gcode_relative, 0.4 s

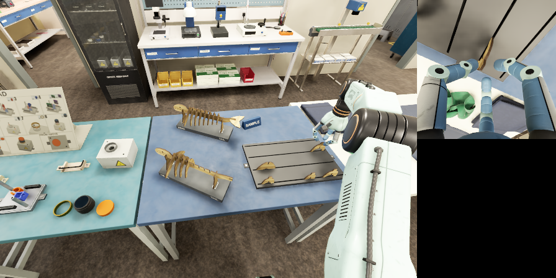R 526 -404 70, -4 0 -100, 100 -3 -4, 28, tips 0 -23 146, 18 11 147, -19 11 147. Base. Camera 52 199 662, 68 -10 -73, -14 -99 0

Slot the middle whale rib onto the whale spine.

G91 G1 X1.7 Y-0.3 Z-7.1 A0.0 B0.0 C0.0 S11.5
M100 (thumb) 0.0 5.8 0.3
M100 (index) -5.5 -3.0 0.1
M100 (middle) 5.6 -3.2 0.1
